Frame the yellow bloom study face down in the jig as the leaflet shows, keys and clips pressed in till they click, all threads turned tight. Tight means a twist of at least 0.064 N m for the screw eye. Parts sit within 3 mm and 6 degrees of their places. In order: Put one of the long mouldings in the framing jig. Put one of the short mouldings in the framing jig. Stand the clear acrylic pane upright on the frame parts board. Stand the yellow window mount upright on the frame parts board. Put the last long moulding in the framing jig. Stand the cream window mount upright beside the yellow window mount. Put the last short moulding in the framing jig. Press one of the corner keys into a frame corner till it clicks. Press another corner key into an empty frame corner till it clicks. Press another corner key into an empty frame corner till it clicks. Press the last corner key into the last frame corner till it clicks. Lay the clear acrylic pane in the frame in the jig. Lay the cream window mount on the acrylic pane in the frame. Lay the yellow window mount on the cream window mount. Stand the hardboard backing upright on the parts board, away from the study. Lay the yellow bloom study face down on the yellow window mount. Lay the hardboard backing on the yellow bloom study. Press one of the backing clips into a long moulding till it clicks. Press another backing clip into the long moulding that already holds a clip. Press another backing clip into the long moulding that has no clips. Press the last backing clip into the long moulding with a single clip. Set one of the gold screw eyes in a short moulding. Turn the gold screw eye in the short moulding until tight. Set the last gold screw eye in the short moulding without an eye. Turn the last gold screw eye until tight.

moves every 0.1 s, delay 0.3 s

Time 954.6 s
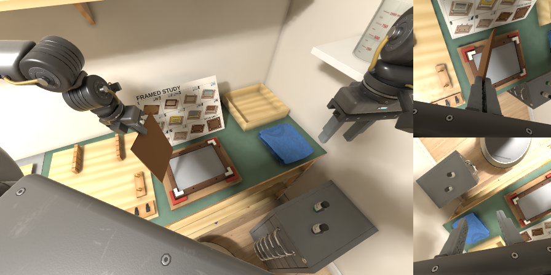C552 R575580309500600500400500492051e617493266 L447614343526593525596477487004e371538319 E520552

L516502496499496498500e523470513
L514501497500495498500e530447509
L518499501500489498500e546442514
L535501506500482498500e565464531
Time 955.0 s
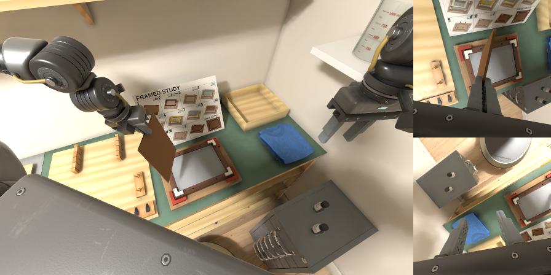C552 R575580310500600500400500492051e617493266 L452615343525593526597476495004e376535323 E520552

L554507509500480497500e579494545
L563512515500483496500e577518543
L563514519500485496500e573518533
L559515519500486496500
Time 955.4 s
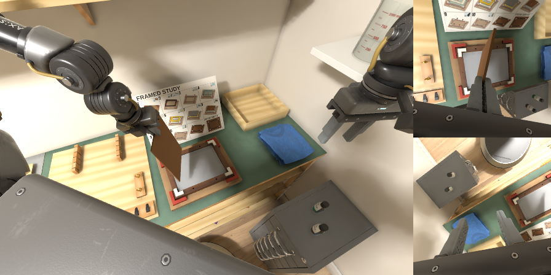C552 R575580310500600500400500492051e617494266 L461615344523592530596473510004e394517332 E520552

L550516516501488496500
L538520511501491497500
L523518507501495498500
L509510504
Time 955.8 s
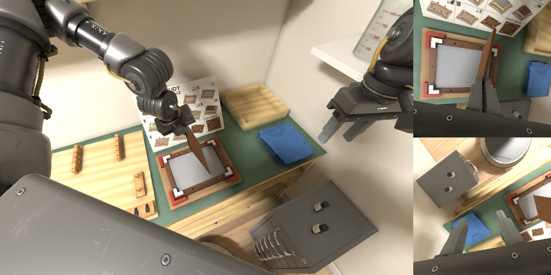C552 R575580309500600500400500492051e617493265 L485621350520592535590469531004e425522345 E520552

hold
L498499500500500500500
hold
hold
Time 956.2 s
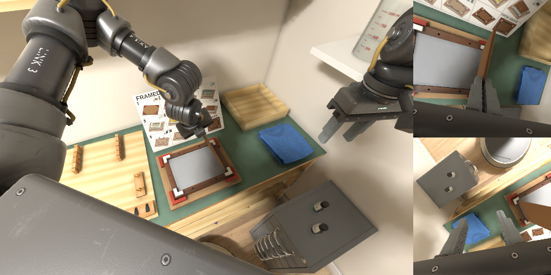C552 R575580309500600500400500492051e616493266 L497628354519591538586466538004e438528349 E520552

L500501500
L499504500501500500500
L498505500
L499505499
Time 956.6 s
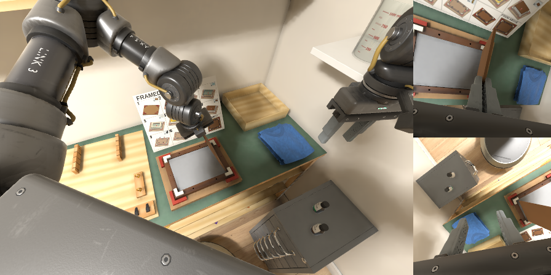C552 R575580310500600500400500492051e617493266 L497628354519591537586466538004e439528349 E520552

L500504500
L500502502
L500501502
L501502499501499501500
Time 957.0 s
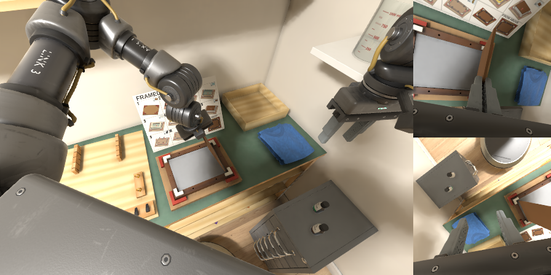C552 R575580309500600500400500492051e617493266 L496630354519590538586466538004e439530349 E520552

L502503497502499501500
L503503496502499501500
L503503496502499501500
L503503497
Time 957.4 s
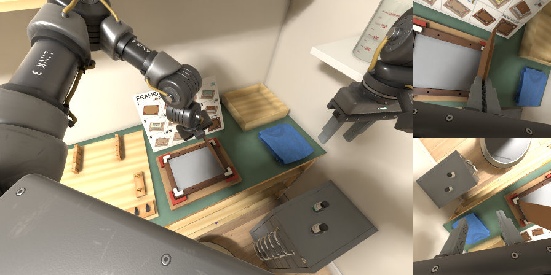C552 R575580310500600500400500492051e617493266 L496630354519590539586466538004e440530349 E520552

L502503499
L501504500
L500500501500500500500
L500500501
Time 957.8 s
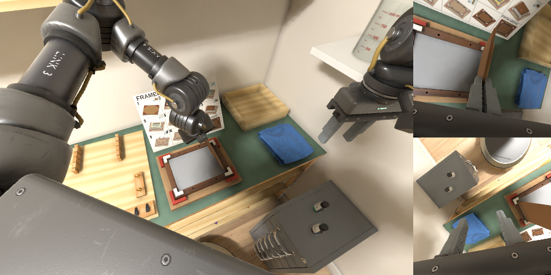C552 R575580310500600500400500492051e617493266 L497631352517589543586466538004e446530349 E520552

L501500501499500500500
hold
hold
L500500500
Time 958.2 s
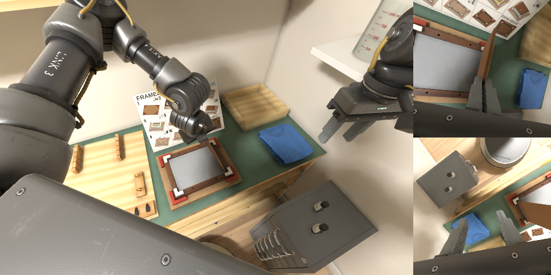C552 R575580310500600500400500492051e617493266 L498631352517589543586466538004e447530349 E520552

hold
hold
L501498500
hold
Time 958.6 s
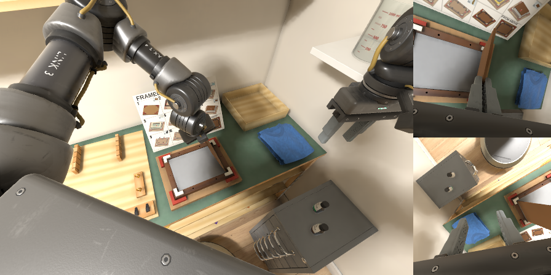C552 R575580310500600500400500492051e617493266 L498631352516589543586466538004e447530349 E520552

L500498500
hold
hold
hold
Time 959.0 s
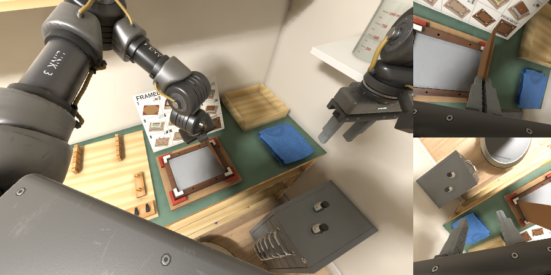C552 R575580309500600500400500492051e617493266 L498631352517589542586466538004e446530349 E520552

L499499500499501499500
L498499501497501499500
L496500502496501498500
L495500503497502498500
L496499504
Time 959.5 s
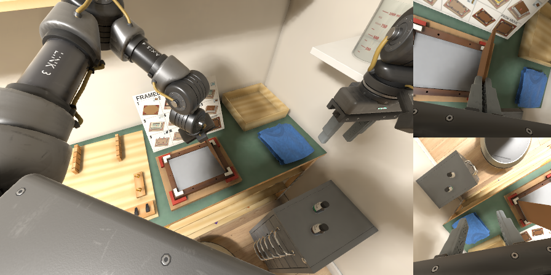C552 R575580309500600500400500492051e617493266 L498630352517590541586466538004e445530349 E520552

L498499505
L501500502
L502501498502499500500
L503501496503499501500
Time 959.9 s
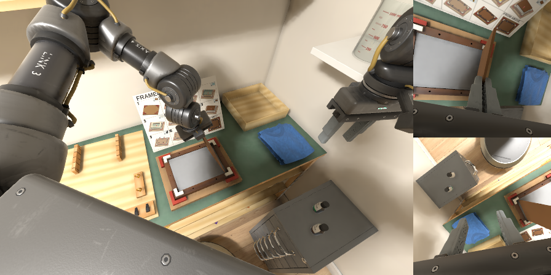C552 R575580309500600500400500492051e617493266 L496630354520591537586466537004e438531349 E520552

L503501496503499501500
L503501497503499501500
L502501497
L502502498
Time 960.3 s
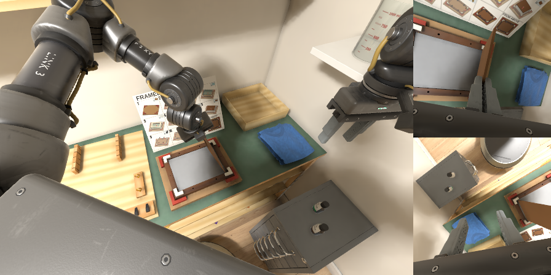C552 R575580309500600500400500492051e617493266 L497631353519590539586466537004e440531349 E520552

L501504498
L501505499
L500499500
L500499500
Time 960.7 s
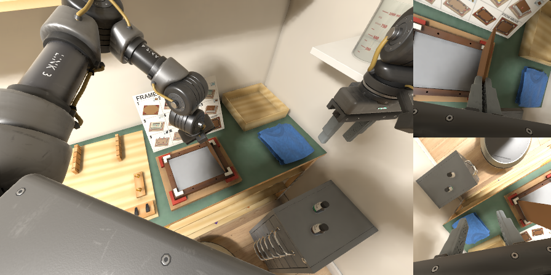C552 R575580309500600500400500492051e617493266 L498632352518589541586466537004e444531349 E520552

hold
hold
hold
hold
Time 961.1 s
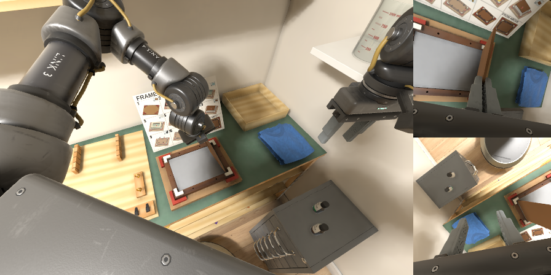C552 R575580309500600500400500492051e617493266 L498632352518589541586466537004e445531349 E520552

L500500500500500500540
L500500500499500500540
L500500500499500500540
L500500500500500500528
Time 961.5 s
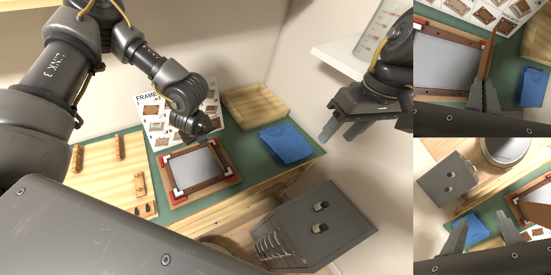C552 R575580310500600500400500492051e617493266 L498632352518589541586466537004e445531350 E520552

hold
hold
L500500499
L496502498
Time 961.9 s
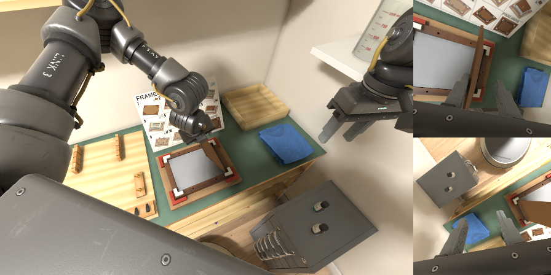C552 R575580309500600500400500492051e617493266 L498632352518590541586466537046e444532350 E520552

L492505496
L484511493
L478516490e480524504
L473521488e474531504
L473523488
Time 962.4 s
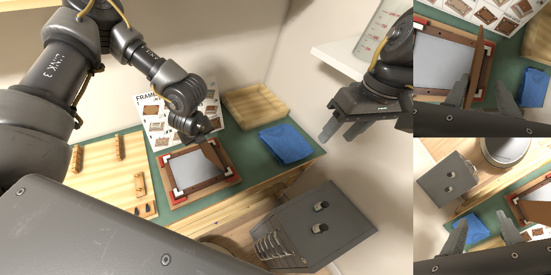C552 R575580309500600500400500492051e617493266 L496633351518589541586466537046e444532350 E520552

L474526488
L476527489e471538499
L477529490e467541496
L478530490e469539493
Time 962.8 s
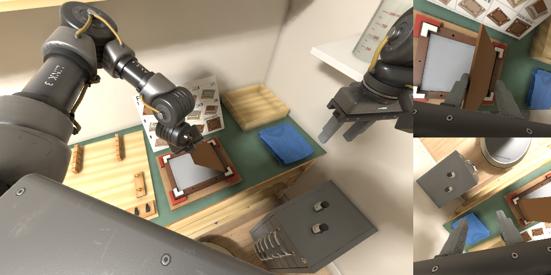C552 R575580309500600500400500492051e617493266 L486642346518589541586466537046e433545351 E520552

L481532491e470536492
L484532493e470534489
L486533494e469532487
L488534494e470531486
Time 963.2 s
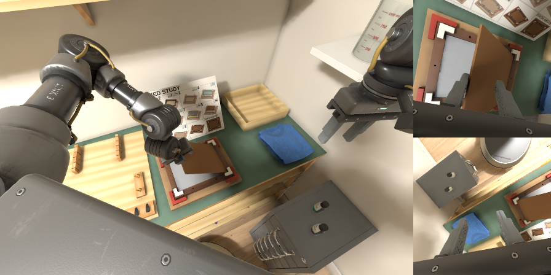C552 R575580309500600500400500492051e617493266 L477652343517590541586466537046e423558350 E520552

L491531495
L494526496
L495521497
L496516498
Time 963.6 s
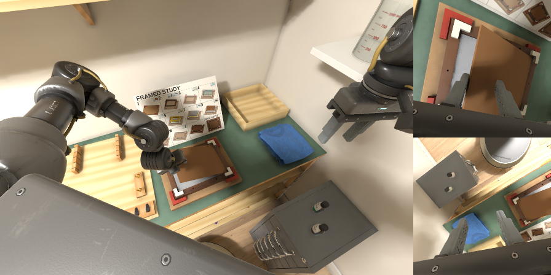C552 R575580309500600500400500492051e617494266 L471666340517590541586466537046e412571345 E520552

L495510498
L495505497
L494502497
L494501497
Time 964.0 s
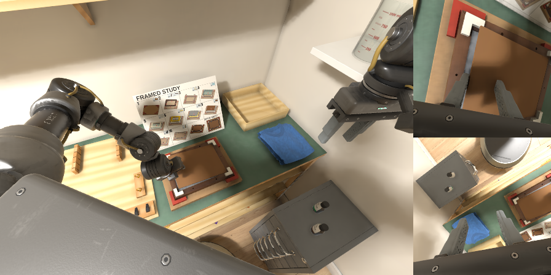C552 R575580309500600500400500492051e617493266 L469675339517590541586466537046e406579340 E520552

L495500497
hold
hold
hold
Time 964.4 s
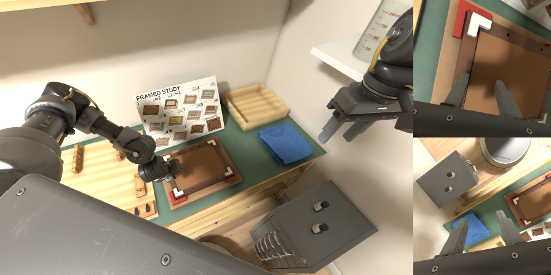C552 R575580309500600500400500492051e617493266 L466677338517589541586466537046e402580338 E520552

L500496500
L499493498499500500500
L494491490497501501500
L487493480494501503500
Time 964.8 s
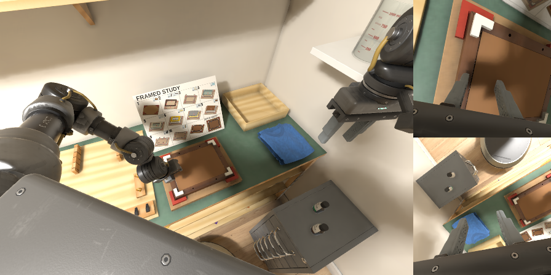C552 R575580309500600500400500492051e617493266 L466677337517590541586466537046e402580338 E520552

L478498467489502505500e491499496
L472503457486503506483e489500494
L468507452485504507500
L467508451485504508500e491504494
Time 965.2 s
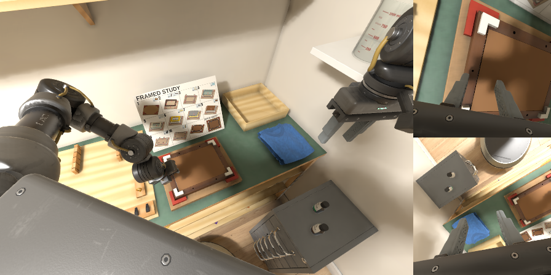C552 R575580309500600500400500492051e617493266 L462674332516592536588470538046e401578338 E520552

L468508451484504508500e489509491
L470509454485504508500
L476513463488503506500
L483515474492502504500
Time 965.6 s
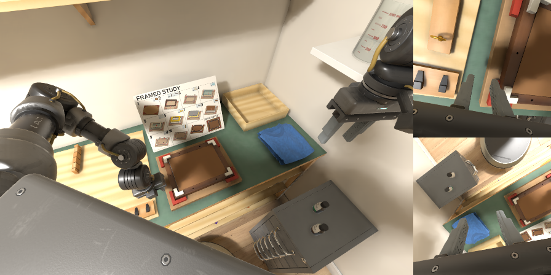C552 R575580309500600500400500492051e617494266 L450676313508599515592487538029e396579336 E520552

L490511486496501503500
hold
hold
hold
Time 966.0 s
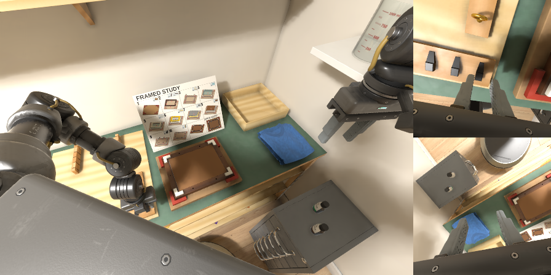C552 R575580310500600500400500492051e617493266 L441681299501600500594499535029e393583332 E520552

hold
L500506501
L499512501
L499514501
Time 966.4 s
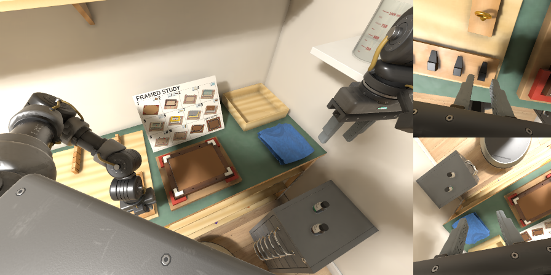C552 R575580309500600500400500492051e617493266 L440682299500600500594500535029e393583332 E520552

L500511501
L500507500
hold
hold
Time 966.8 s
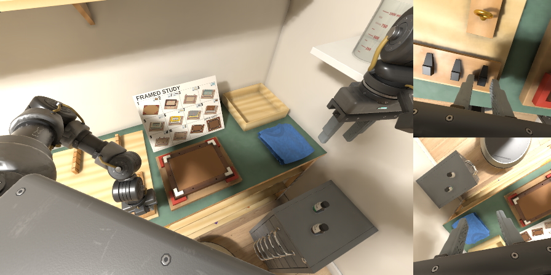C552 R575580309500600500400500492051e617493266 L440686299500600500594500535029e393585331 E520552

L500500500500500500472
hold
hold
hold
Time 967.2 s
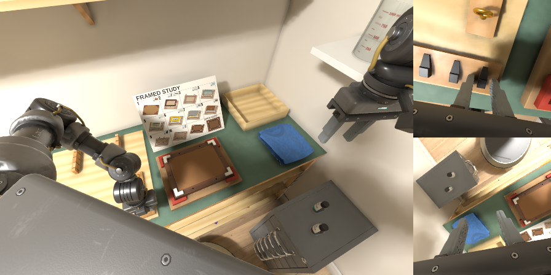C552 R575580310500600500400500492051e617493266 L440687299500600500594500535029e392587330 E520552

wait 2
L500495500
L501489500
L504479502
L509471504
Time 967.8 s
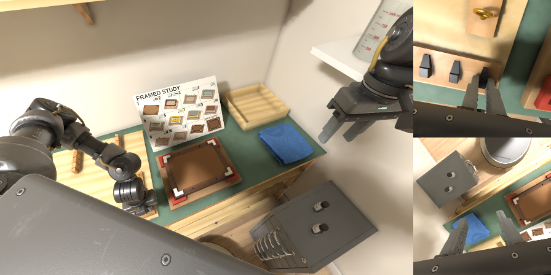C552 R575580309500600500400500492051e617493266 L440687299500600500594500535013e392586330 E520552

L518463508500499500500e529477526
L528460512e545472534
L537468517500499501500
L546478521500498501500
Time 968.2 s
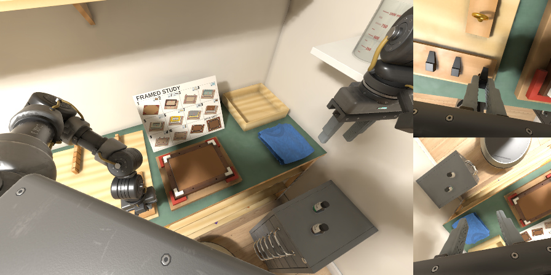C552 R575580310500600500400500492051e617493266 L442680300500600500594500535013e395583333 E520552

L553489524
L556497524499498500500
L556507524499498500500
L552514522500498500500
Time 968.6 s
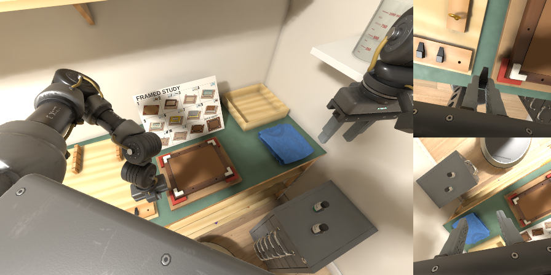C552 R575580309500600500400500492051e617493266 L456667306500600500593500537013e414573345 E520552

L542523518e535512500
L531527513
L517520508
hold
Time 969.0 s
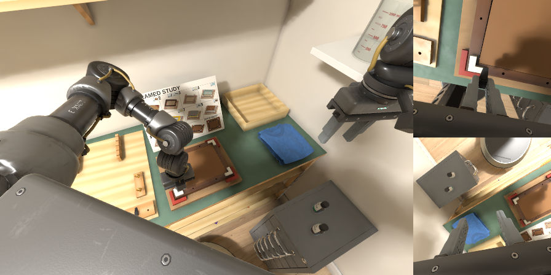C552 R575580309500600500400500492051e617493266 L478669316499600499592501539013e434572349 E520552

L500501500
hold
hold
L499501500
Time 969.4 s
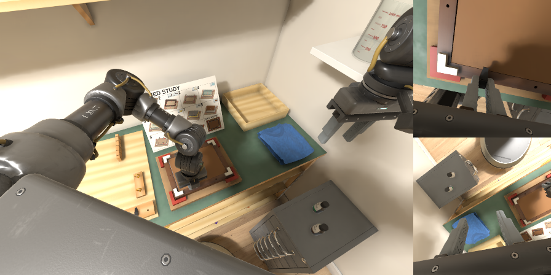C552 R575580309500600500400500492051e617493266 L486676320500600499592501540013e441577348 E520552

L499503501500499500500
L499505502
L499506501
L499505501
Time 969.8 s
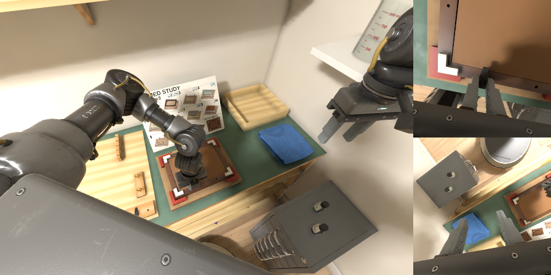C552 R575580309500600500400500492051e617493266 L486676319500600499592500540013e441577348 E520552

L499504501501500500500
L500504500
L500504499
L500504500
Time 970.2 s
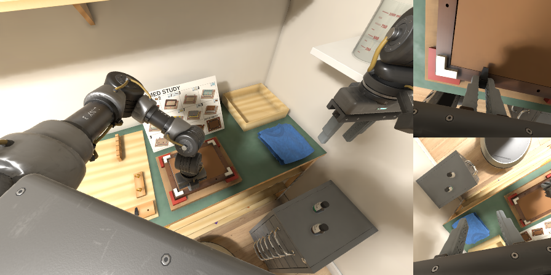C552 R575580309500600500400500492051e617493266 L486678320500600499591500541013e441578348 E520552

L500505500
L499506500
L499507500
L499509500
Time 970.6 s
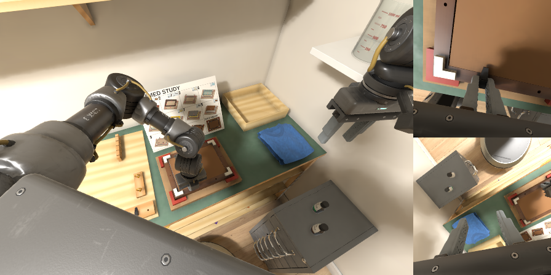C552 R575580310500600500400500492051e617494266 L486680320500600500591500541013e441579348 E520552

L499510500
L499510500
L499511500
L500500501
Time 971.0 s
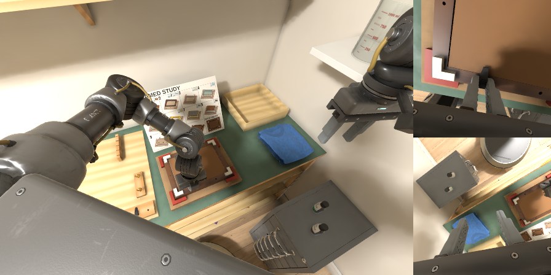C552 R575580310500600500400500492051e617494266 L486681320500600500591500541013e441580348 E520552

hold
hold
hold
hold
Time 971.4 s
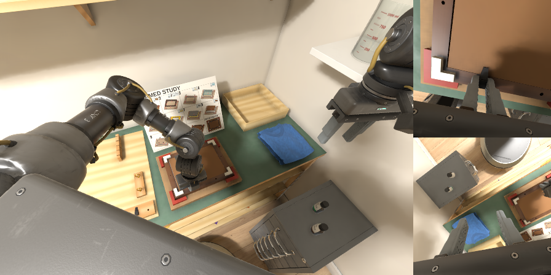C552 R575580310500600500400500492051e617494267 L486681321500600500591500541013e441581348 E520552

hold
L499500500500500500510
L499500500500500500508
hold
